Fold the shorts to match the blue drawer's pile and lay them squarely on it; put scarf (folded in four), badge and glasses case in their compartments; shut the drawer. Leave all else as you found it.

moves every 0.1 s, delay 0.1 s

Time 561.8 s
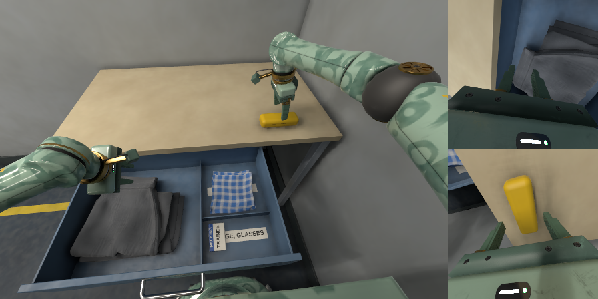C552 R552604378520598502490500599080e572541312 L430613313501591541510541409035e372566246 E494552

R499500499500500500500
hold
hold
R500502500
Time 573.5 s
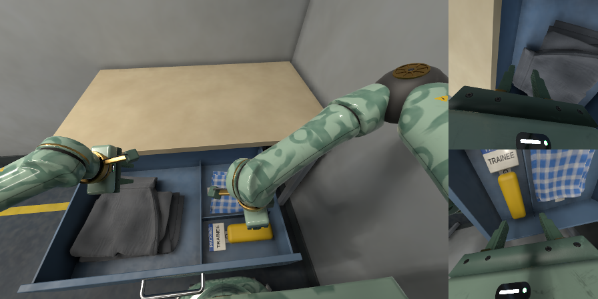C552 R521619291514599508490493599065e578537311 L430613313501591541510541409035e372566246 E494552

R513471518505500503500e529482491
R511478516504500503500
R508484513504500502500
R504491507502500501500
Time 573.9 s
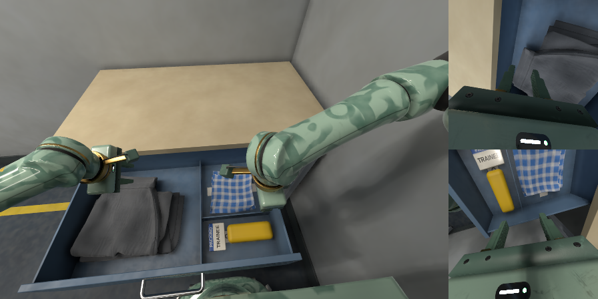C552 R526608298509599515490486599065e589531307 L430613313501591541510541409035e372566246 E494552

hold
hold
hold
B497500500
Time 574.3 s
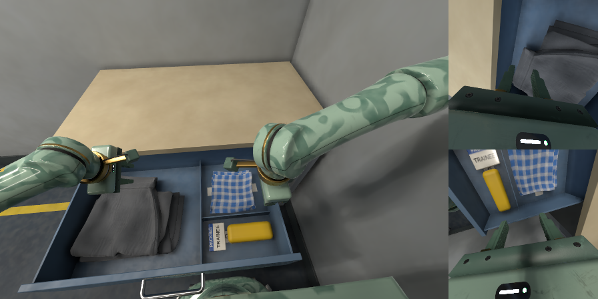C552 R527606299508598516490485598065e590530307 L430613313501591541510541409035e372566246 E494552

B488500500
B476500500
B464500499
B453500499
